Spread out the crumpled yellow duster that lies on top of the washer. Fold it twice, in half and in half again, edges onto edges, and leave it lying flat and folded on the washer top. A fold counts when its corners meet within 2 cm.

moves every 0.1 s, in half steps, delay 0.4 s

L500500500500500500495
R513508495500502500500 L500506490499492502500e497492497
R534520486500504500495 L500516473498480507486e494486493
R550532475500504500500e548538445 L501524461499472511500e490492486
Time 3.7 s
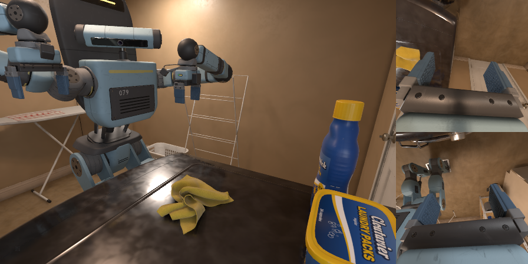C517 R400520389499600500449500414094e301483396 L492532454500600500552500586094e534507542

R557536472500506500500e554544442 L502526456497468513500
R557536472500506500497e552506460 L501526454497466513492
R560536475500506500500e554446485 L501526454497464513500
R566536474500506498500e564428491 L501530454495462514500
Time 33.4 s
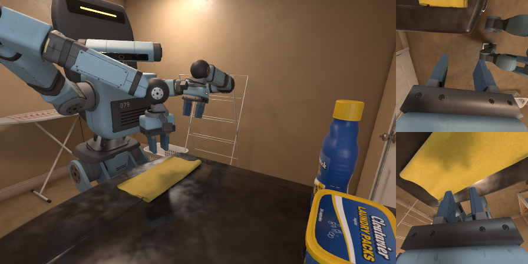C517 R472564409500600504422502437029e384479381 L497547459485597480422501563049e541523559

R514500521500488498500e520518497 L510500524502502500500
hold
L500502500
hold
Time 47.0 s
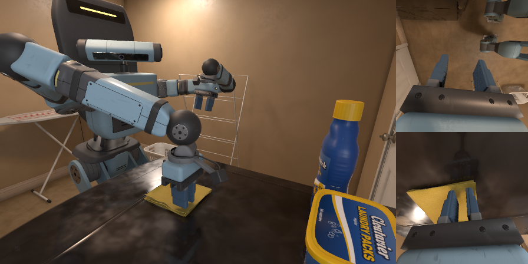C517 R493576359500600500449500414018e400496376 L507545481483597481424500565049e546525582

R417476533500500500512
R415484533
R417488533502500501506e414510494
R432494527e431518494
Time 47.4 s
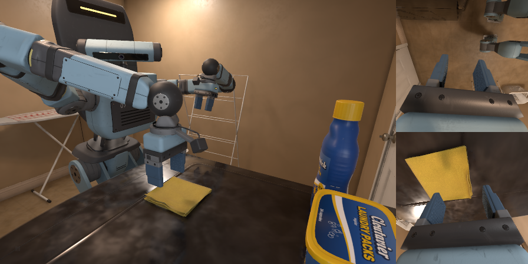C517 R481562364500600500449500414076e385489375 L507545481483597481424500565049e546525582

R453500518
R476502510
hold
hold
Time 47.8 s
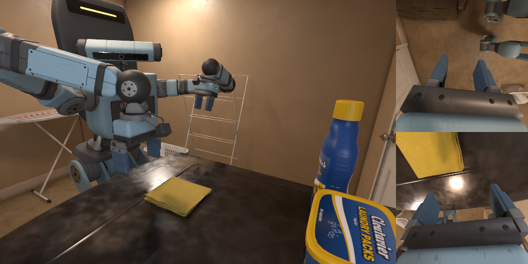C517 R463558372501600500449500414094e365489374 L507545481483597481424500565049e546525582

hold
hold
hold
hold
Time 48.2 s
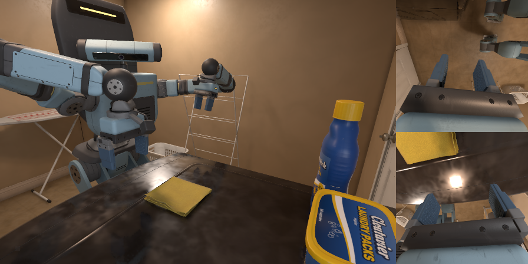C517 R456558374500600500449500414094e358490374 L507545481483597481424500565049e546525582

hold
hold
hold
hold
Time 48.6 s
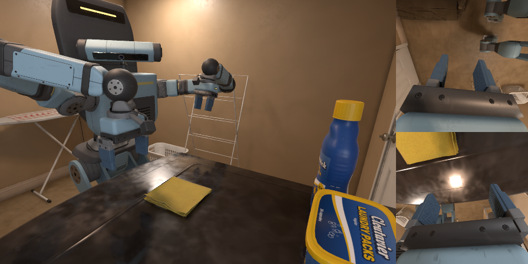C517 R457558374500600500449500414094e358490374 L507545481483597481424500565049e546525582

hold
hold
hold
hold
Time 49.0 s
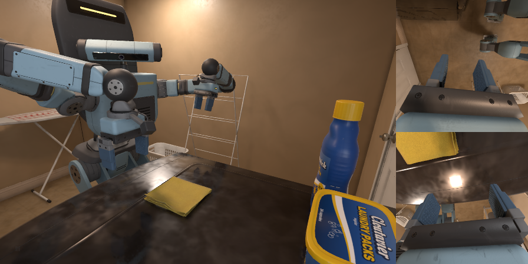C517 R457558374500600500449500414094e358490374 L507545481483597481424500565049e546525582

done
